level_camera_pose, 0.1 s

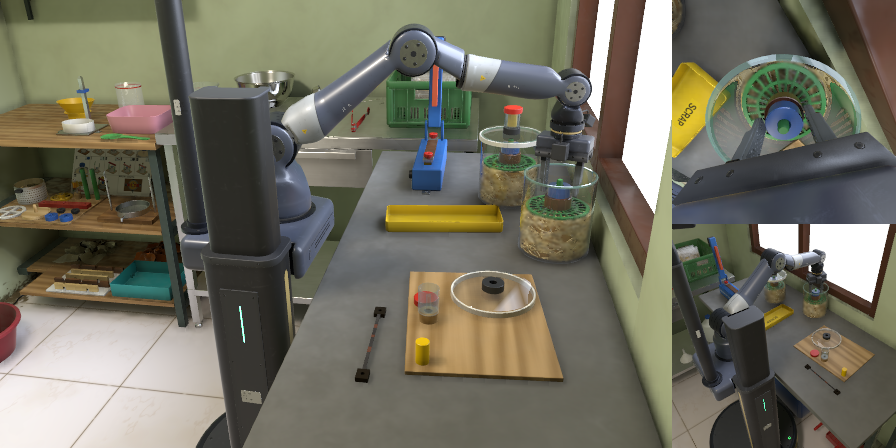R 475 527 1306, -1 100 0, 84 1 -54, 57. Base. Camera 681, -2 41 91, 100 5 0
R619632577499600500584501446057 B500500500

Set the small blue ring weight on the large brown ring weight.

R619632577500600500584500446062
